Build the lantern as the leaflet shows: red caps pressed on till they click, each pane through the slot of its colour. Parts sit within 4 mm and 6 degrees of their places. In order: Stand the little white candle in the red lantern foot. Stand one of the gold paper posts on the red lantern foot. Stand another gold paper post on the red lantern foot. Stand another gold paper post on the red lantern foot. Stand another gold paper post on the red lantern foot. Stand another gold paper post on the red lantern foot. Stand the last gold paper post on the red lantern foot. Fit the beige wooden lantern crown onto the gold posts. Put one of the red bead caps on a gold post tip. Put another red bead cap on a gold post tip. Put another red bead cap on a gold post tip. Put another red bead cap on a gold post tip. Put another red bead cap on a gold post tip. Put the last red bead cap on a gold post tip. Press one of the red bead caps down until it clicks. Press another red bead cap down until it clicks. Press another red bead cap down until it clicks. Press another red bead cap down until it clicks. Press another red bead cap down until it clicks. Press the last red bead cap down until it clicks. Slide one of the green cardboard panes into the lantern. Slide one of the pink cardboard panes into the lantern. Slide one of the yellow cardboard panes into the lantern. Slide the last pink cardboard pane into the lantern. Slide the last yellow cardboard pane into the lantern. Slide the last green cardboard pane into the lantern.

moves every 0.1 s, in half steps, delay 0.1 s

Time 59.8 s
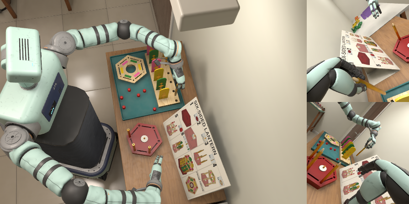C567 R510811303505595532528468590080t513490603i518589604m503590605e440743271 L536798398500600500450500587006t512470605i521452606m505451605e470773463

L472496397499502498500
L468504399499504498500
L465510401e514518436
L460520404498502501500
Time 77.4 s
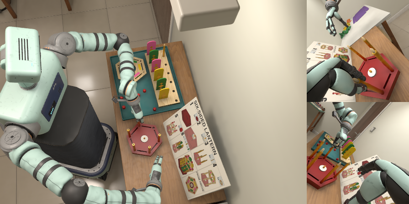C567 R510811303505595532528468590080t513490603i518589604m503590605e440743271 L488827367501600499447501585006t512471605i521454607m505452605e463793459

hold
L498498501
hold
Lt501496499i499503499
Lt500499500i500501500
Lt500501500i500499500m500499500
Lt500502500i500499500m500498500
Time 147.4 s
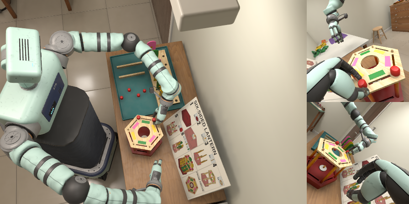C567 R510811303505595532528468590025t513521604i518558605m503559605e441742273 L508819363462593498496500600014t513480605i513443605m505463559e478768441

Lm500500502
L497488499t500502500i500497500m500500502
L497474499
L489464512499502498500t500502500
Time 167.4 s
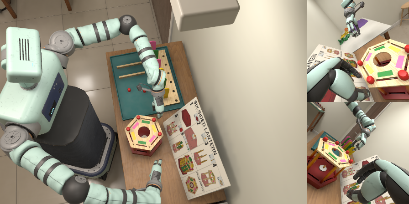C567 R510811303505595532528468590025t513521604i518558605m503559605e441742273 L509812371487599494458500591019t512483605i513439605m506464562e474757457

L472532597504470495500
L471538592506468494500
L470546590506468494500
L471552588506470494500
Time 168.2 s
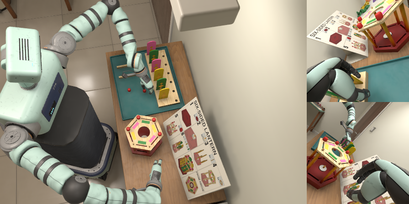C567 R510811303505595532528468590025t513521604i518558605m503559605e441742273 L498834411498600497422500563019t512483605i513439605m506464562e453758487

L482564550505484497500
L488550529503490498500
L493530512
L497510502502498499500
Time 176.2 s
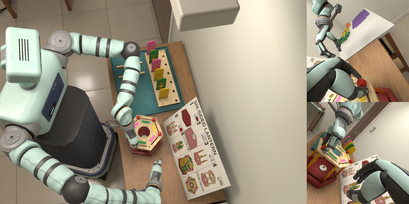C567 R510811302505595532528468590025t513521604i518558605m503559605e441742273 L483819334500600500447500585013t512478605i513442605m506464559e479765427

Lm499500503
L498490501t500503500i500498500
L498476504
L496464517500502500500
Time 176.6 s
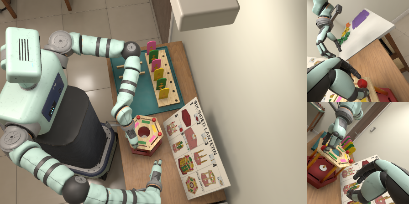C567 R510811302505595532528468590025t513521604i518558605m503559605e441742273 L483818334500600500447500585017t512481605i513440605m505464562e479765427

L495460537500506500500
L491466560500512500500
L490476585500518500500
L488488600500522500500
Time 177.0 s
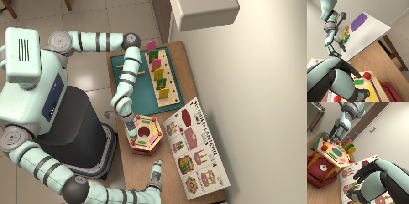C567 R510811302505595532528468590025t513521604i518558605m503559605e441742273 L482811343501600500453501588018t512482605i513439605m505464562e480760435

L489500605501524502500
L488512603501526502500
L487520601501530502500
L487526599501532502500
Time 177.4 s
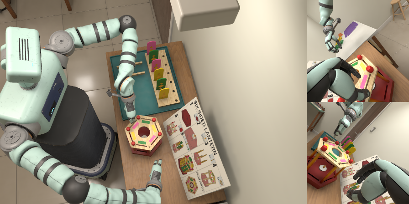C567 R510811303505595532528468590025t513521604i518558605m503559605e441742273 L479812365500600499470501595019t512482605i513439605m505464562e474758458

L488532596500532500500
L488538596500530500500
L487544594503530501500
L487548591503532501500
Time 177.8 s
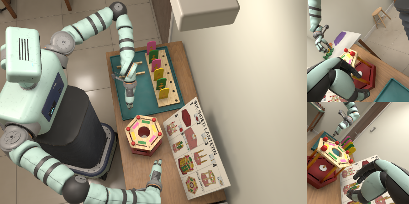C567 R510811303505595532528468590025t513521604i518558605m503559605e441742273 L477820387501600499493501600019t512482605i513439605m505464562e462758477

L488550589501530502500
L487554584500528500500
L488558581502528499500
L489560579502524499500
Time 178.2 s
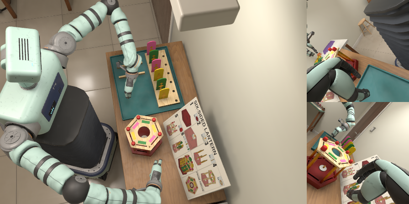C567 R510811303505595532528468590025t513521604i518558605m503559605e441742273 L475832406500600499515501599019t512482605i513439605m505464562e452759488

L490562573502522499500
L490556559502518499500
L493542538500510500500
L496524519500504500500e502506499
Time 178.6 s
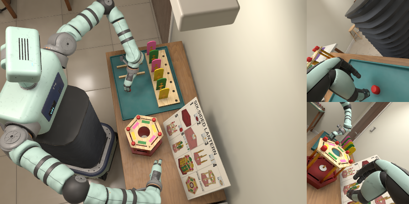C567 R510811303505595532528468590025t513521604i518558605m503559605e441742273 L473845420500600499529501596019t512482605i513439605m505464562e446763492

L497508507502502499500e505500497
hold
hold
hold
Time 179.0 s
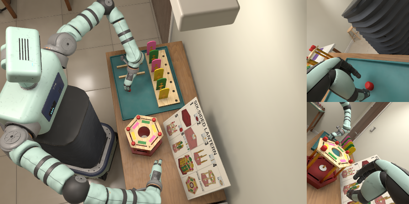C567 R510811303505595532528468590025t513521604i518558605m503559605e441742273 L473848422500600500531500595019t512482605i513439605m505464562e446764492

hold
L499498498
L500496496
hold
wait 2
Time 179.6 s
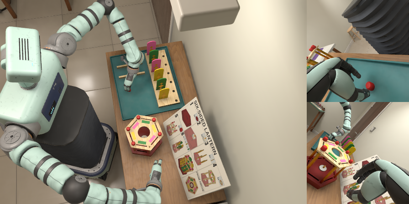C567 R510811303505595532528468590025t513521604i518558605m503559605e441742273 L473848421500600500531500595019t512482605i513439605m505464562e446764492

L496512498
L495526496t501496500i500503500
L496532498t501494500i500505500
L497528499i500505500
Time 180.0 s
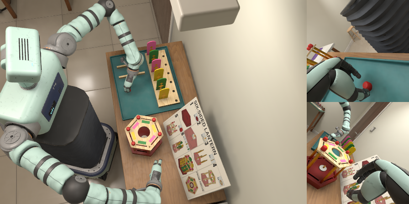C567 R510811303505595532528468590025t513521604i518558605m503559605e441742273 L472852421500600500530500595016t513481605i513440606m505464562e446766491

L497516499t500495500i500506500
Lt500496500i500506500
Lt500496500i500506500
hold
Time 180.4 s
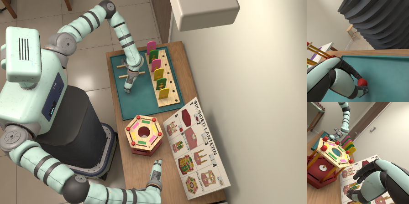C567 R510811303505595532528468590025t513521604i518558605m503559605e441742273 L472855421500600500531500595008t513475605i513446606m505464562e447770490

Lt500496498i501505498m500500499
Lm500500498
Lt500493498i501506498m500500497
Lt500493499
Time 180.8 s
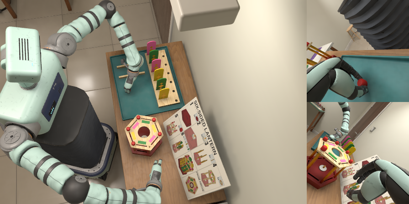C567 R510811303505595532528468590025t513521604i518558605m503559605e441742273 L472855421500600500531500595007t513475604i513448605m505463561e447769490

L497494499m500500497
L497480499
L501460497
L512438485
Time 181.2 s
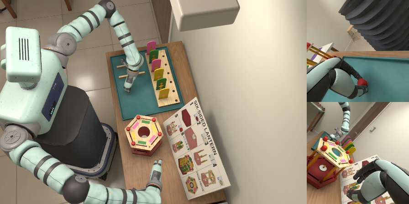C567 R510811303505595532528468590025t513521604i518558605m503559605e441742273 L472852421500600500531500595006t513474605i513448605m505463558e447768491

L521422470501498502500
L532418453501496502500
L539420439500496500500
L542424428500496500500e546484464
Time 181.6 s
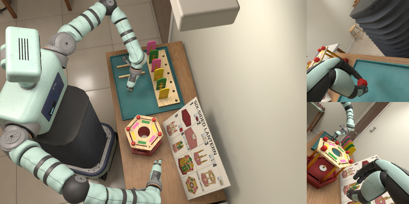C567 R510811303505595532528468590025t513521604i518558605m503559605e441742273 L478836413500600500529500596006t513474605i513448605m505463558e449762490

L540432422500494500500e550486456
L539440416499494498500e554492447
L536446412499494498500e554496439
L535452406499494498500e554496432
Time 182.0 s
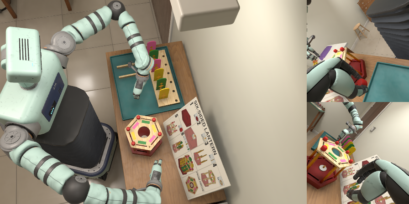C567 R510811303505595532528468590025t513521604i518558605m503559605e441742273 L488822396500600500525500597006t513474605i513448605m505463558e460759480

L533458403499494498500e553496423
L529464401497494499500e548498419
L527470397497494499500
L523478395499494498500
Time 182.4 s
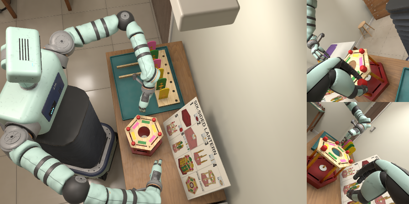C567 R510811303505595532528468590025t513521604i518558605m503559605e441742273 L495814374500600500521500598006t513474605i513448605m505463558e471757464

L520484394499494498500
L517490394499494498500
L515496393499494498500
L513504394499494498500
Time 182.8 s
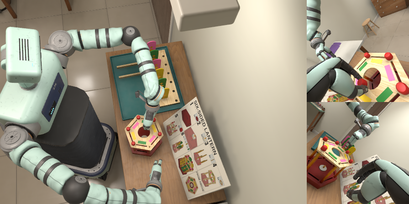C567 R510811303505595532528468590025t513521604i518558605m503559605e441742273 L500811350500600500517500599006t513474605i513448605m505463558e479758443

L510512401e501512397
L504518429498498497500
L500518460498498497500
L499512484
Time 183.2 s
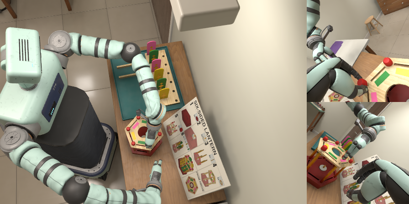C567 R510811302505595532528468590025t513521604i518558605m503559605e441742273 L502814331500600500514500599006t513474605i513448606m505463558e480760422

hold
hold
hold
hold
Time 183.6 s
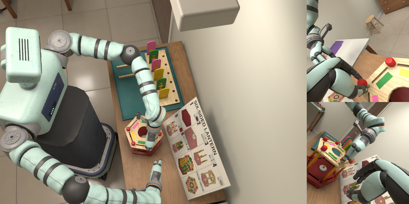C567 R510811303505595532528468590025t513521604i518558605m503559605e441742273 L502816330501600500514500599006t513474605i513448605m505463558e479761419

hold
L498496504
hold
L498498504
L498498504
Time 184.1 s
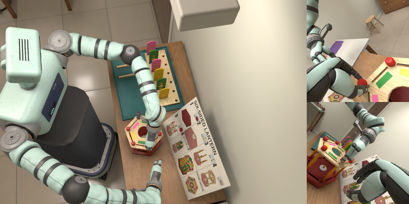C567 R510811302505595532528468590025t513521604i518558605m503559605e441742273 L503816330501600500514500599006t513474605i513448605m505463558e479761420

hold
hold
L497500502
L497502499
L497504499
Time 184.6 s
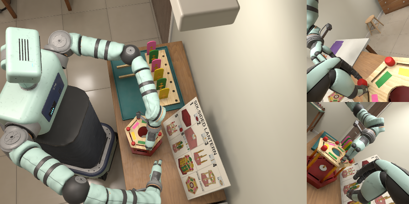C567 R510811302505595532528468590025t513521604i518558605m503559605e441742273 L502816330501600500514500599006t513474605i513448605m505463558e479761420

L497506502
L498510504
L498510504t501494499
L498506501
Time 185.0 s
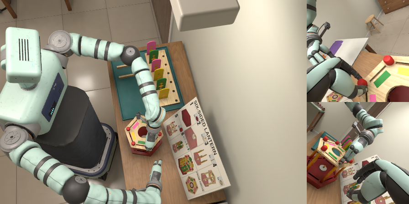C567 R510811302505595532528468590025t513521604i518558605m503559605e441742273 L502818330501600500514500599006t513474605i513448606m505463558e479763419

hold
hold
hold
hold
Lt500497499i500503499
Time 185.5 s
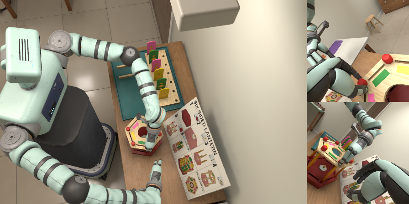C567 R510811302505595532528468590025t513521604i518558605m503559605e441742273 L502819330501600500514500599006t513474605i513448606m505463558e479763419

Lt499500500i500501500
Lt500501500i500499500
Lt500502500i500498500
Lt500502500i500497500
Lt500503500i500497500
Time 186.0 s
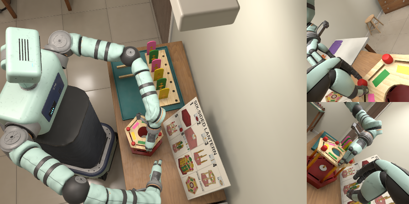C567 R510811302505595532528468590025t513521604i518558605m503559605e441742273 L502819330501600500514500599009t513476605i513446606m505463558e479763419

Lt500505500i500496500m500500502
Lt500503500m500501503
hold
Lm500500502
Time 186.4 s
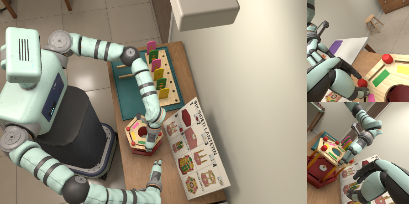C567 R510811302505595532528468590025t513521604i518558605m503559605e441742273 L502819330501600500514500599015t513480605i513442606m505464559e479763419

hold
Lm500499502
L498490504t500502500i500497500
L498478504
L497470502
L497466502
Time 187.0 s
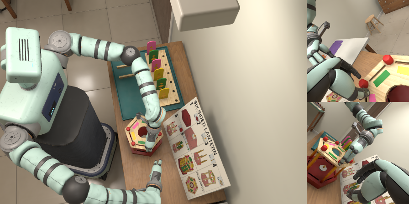C567 R510811302505595532528468590025t513521604i518558605m503559605e441742273 L503818330501600500514500599017t513481605i513440606m505463562e479762419

L498472501
hold
hold
L497498502
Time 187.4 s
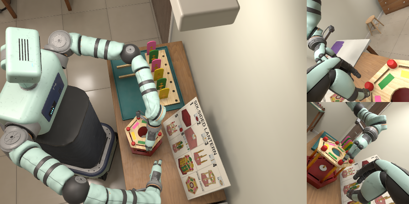C567 R510811302505595532528468590025t513521604i518558605m503559605e441742273 L503813330501600500514500599019t513482605i513439606m505463562e479760420

hold
Lt504499500i499498500m500500501
Lt525487497i500482499m499498514
Lt541469487i503462492m498477537
Lt540453473i508449480m498434537
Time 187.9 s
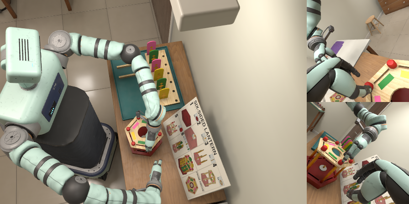C567 R510811302505595532528468590025t513521604i518558605m503559605e441742273 L502813330501600500514500599018t527476605i513429606m504463571e479760420

Lt517447463i508459477m499417513
Lt493456467i507478484m500430486
Lt488475481
Lt496492494i501504503m501490492
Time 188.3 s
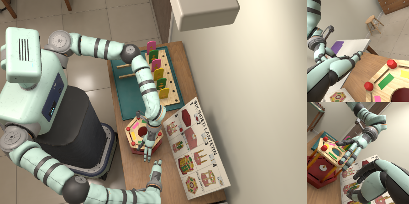C567 R510811302505595532528468590025t513521604i518558605m503559605e441742273 L502813330501600500514500599027t554420567i522382584m503379593e479760420

Lt499503504i498538517m500514509
Lt497514514i496574502m500563516
Lt487522518i496574467m501588486
Lt478524516i497545454m501572457
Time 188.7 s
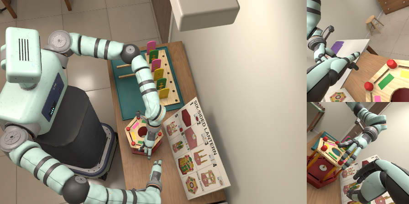C567 R510811302505595532528468590025t513521604i518558605m503559605e441742273 L502813330501600500514500599000t551424574i520438597m503413605e479760420

Lt481517507m501534455
hold
Lt497505501
Lt499503500i500500499m500500494
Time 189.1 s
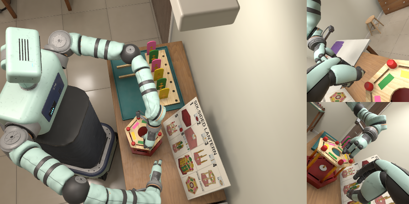C567 R510811302505595532528468590025t513521604i518558605m503559605e441742273 L502813330501600500514500599000t529443585i517465554m504467559e479760420

L498500504500502500500i500500499m500499495
L497504509500504500500
L495512515500508500500t500501500
L495520522500514500500
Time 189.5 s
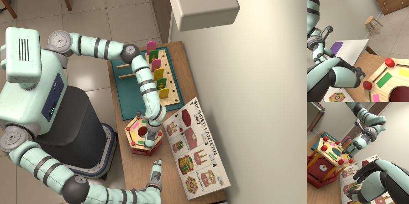C567 R510811302505595532528468590025t513521604i518558605m503559605e441742273 L502814331501600500516500599000t529445585i517465553m504466554e479760420

L496520524500514500500
L497516518500512500500
L498508511
L496502505501502502500
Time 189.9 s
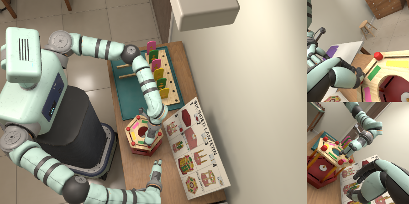C567 R510811303505595532528468590025t513521604i518558605m503559605e441742273 L502819335501600500525500597000t529445585i517465553m504466554e479765422

hold
hold
hold
L497508502
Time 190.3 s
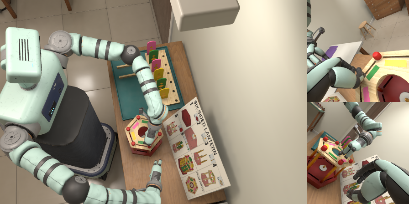C567 R510811302505595532528468590025t513521604i518558605m503559605e441742273 L502819335500600500526500597000t529445585i517465553m504466554e479765422

L498520501
L498524501
L498520501
L499516503
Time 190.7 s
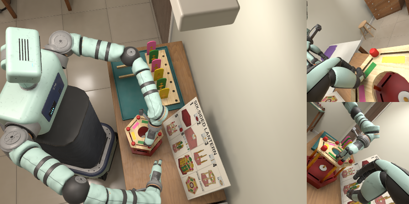C567 R510811302505595532528468590025t513521604i518558605m503559605e441742273 L502823335500600500526500597000t529445585i517465553m504466553e479768422

L500522504
L500522504
Lm500499502
L500512504
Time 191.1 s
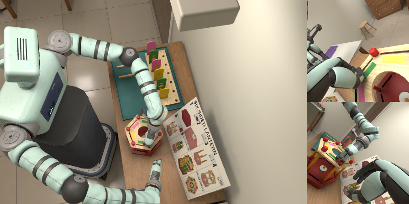C567 R509810303505595532528468590025t513521604i518558605m503559605e441742273 L502823335500600498525502597000t529445585i517465553m504467552e478769421

L499498506e503490498
L498482504m500499502e503480501
L494468502e503478501
L477470505e503482508
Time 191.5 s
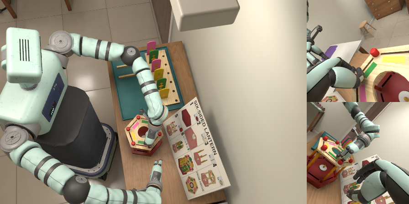C567 R511811302504595532528468590025t513521604i518558605m503559605e441742273 L502822335500600500525500597000t529445585i517465553m504466554e479767422

L459486510e502488518
L435492513m500500499
L417496515
L429496512
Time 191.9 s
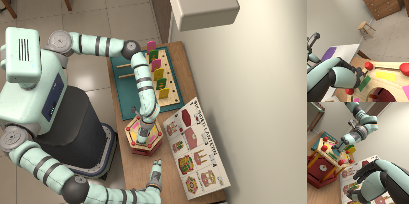C567 R510810302505595532528468590025t513521604i518558605m503559605e441741273 L491819337500600500525500597000t529445585i517465553m504466554e480763427

L452496510
L473498506
hold
hold
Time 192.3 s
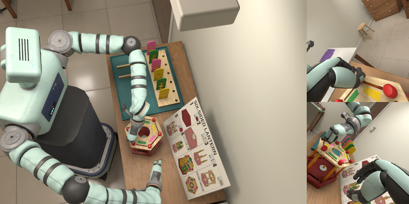C567 R510811302505595532528468590025t513521604i518558605m503559605e441742273 L482819338500600500526500597000t529445585i517465553m504466554e480760431

L498496501
L498498501
L498510501
L498522501
L501524502
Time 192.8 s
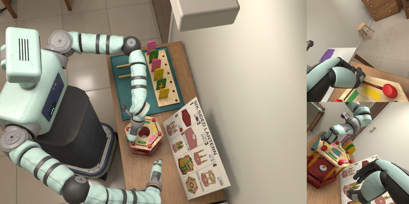C567 R510811303505595532528468590025t513521604i518558605m503559605e441742273 L482820338500600500526500597000t529445585i517465553m504466554e480761431

L501522502
L498518501
L498524504m500500501
L500524504
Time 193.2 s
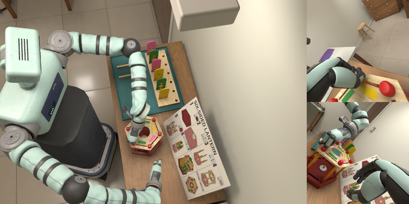C567 R510810303505595532528468590025t513521604i518558605m503559605e441742273 L483823338500600499526501597000t529445585i517465553m504466553e480764430

hold
L500512504
L498500504
L497484502m500499503
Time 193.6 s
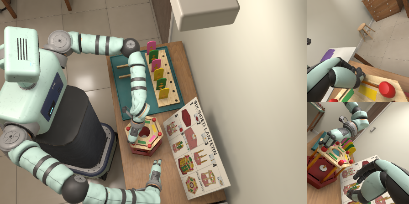C567 R510811303505595532528468590025t513521604i518558605m503559605e441742273 L483823338500600498526502597000t529445585i517465553m504467552e479765431

L496470505
L489472519m500500501e501476513
L482486538m500500499
L473492562
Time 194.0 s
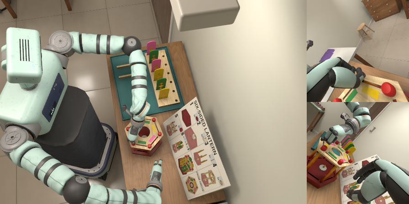C567 R510811302505595532528468590025t513521604i518558605m503559605e441742273 L482820340500600500526500597000t529445585i517465553m504466555e480761432

L469494577
L475496568
L481498548
L489498524
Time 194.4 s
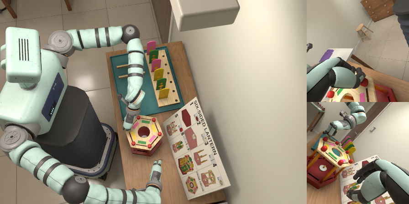C567 R510810303505595532528468590025t513521604i518558605m503559605e441742273 L477819354500600500525500597000t529445585i517465553m504466554e478758446

hold
hold
hold
L497512502
